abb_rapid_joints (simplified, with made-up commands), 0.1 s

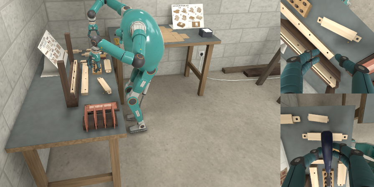R joints 105 84 -91 129 96 -77 -115, 376 -253 932, 0 -4 -100, -100 -3 0, 20, tips 0 -19 145, 12 19 146, -12 18 146. L joints 19 74 16 117 88 -98 -20, 394 392 952, 18 -22 -96, -61 74 -28, 39, tips 0 29 145, 12 -27 146, -12 -28 146. Torso joints 453. Base. Camera 342 1822 1703, -17 -80 -57, -98 19 1
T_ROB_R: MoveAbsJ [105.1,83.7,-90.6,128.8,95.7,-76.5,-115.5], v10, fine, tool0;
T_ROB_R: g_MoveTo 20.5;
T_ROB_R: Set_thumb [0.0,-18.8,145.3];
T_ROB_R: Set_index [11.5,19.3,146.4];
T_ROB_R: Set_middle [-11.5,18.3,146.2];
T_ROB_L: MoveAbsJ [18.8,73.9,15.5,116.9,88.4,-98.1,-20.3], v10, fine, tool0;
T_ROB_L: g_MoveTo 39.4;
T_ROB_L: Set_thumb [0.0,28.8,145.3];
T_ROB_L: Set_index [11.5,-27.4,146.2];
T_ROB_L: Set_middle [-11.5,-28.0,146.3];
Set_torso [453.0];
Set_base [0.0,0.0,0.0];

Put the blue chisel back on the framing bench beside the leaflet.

T_ROB_R: MoveAbsJ [104.4,82.3,-90.8,126.5,95.3,-76.1,-116.5], v100, fine, tool0;
T_ROB_R: g_MoveTo 5.9;
T_ROB_R: Set_thumb [0.0,7.5,133.0];
T_ROB_R: Set_index [11.5,-4.5,136.5];
T_ROB_R: Set_middle [-11.5,-5.5,135.3];
T_ROB_L: MoveAbsJ [18.9,73.9,15.3,116.7,88.4,-98.1,-20.4], v10, fine, tool0;
T_ROB_L: g_MoveTo 39.3;
T_ROB_L: Set_thumb [0.0,29.4,145.2];
T_ROB_L: Set_index [11.5,-27.2,146.1];
T_ROB_L: Set_middle [-11.5,-27.3,146.2];
Set_base [-0.1,0.0,0.0];
